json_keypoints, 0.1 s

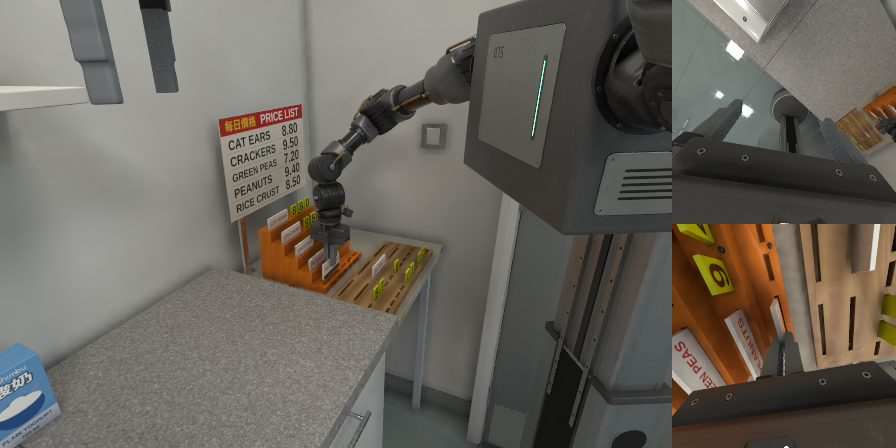R 401 -467 878, 0 0 -100, -87 49 0, 5. L 564 221 1422, 0 0 -100, 0 -100 0, 110. Base. Camera 405 584 1435, -2 -92 -38, -100 3 -2
{"right": {"points": [400.7, -467.2, 997.5, 411.6, -473.4, 877.5, 390.0, -461.4, 877.5]}, "left": {"points": [564.2, 220.5, 1541.9, 564.1, 155.5, 1421.9, 564.0, 285.5, 1421.9]}, "base": [0.0, 0.0, 0.000]}

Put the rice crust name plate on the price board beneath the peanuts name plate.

{"right": {"points": [399.9, -467.5, 987.4, 409.2, -472.7, 867.5, 391.7, -462.9, 867.3]}, "left": {"points": [563.3, 219.9, 1542.3, 563.3, 155.0, 1422.3, 563.2, 285.0, 1422.4]}}
